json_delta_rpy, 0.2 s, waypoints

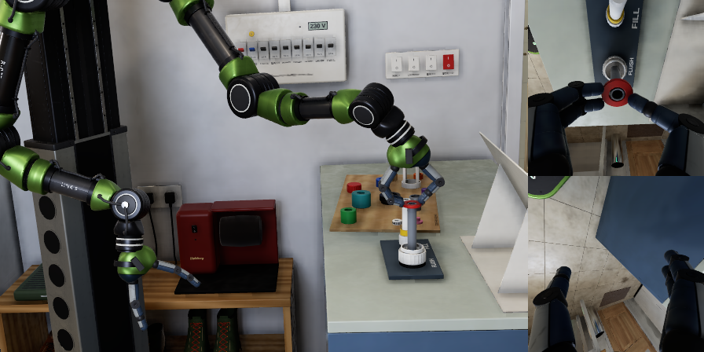R 295 -146 834, 47 28 -83, 42 76 50, 126, tips 0 -75 146, 12 74 147, -12 74 147. L 737 173 1030, 4 2 -100, 90 44 5, 29, tips 0 24 129, 12 -23 131, -12 -22 131. Base. Camera 1333 -1200 1500, -56 79 -26, 82 57 -5

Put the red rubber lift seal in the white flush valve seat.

{"right": {"position": {"x": 0.3, "y": -0.2, "z": -0.2}, "thumb": {"thumb_x": 0.0, "thumb_y": 0.1, "thumb_z": 0.0}, "index": {"index_x": 0.0, "index_y": -0.1, "index_z": 0.0}, "middle": {"middle_x": 0.0, "middle_y": -0.1, "middle_z": 0.0}}, "left": {"position": {"x": 0.4, "y": -0.2, "z": -32.3}, "rotation": {"roll": 0.0, "pitch": -0.1, "yaw": 0.0}, "grip": 0.11, "thumb": {"thumb_x": 0.0, "thumb_y": -5.1, "thumb_z": -2.2}, "index": {"index_x": 0.0, "index_y": 3.3, "index_z": -1.2}, "middle": {"middle_x": 0.0, "middle_y": 4.9, "middle_z": -2.1}}, "base": {"forward": 0.1, "left": 0.0, "turn_left": 0.0}}
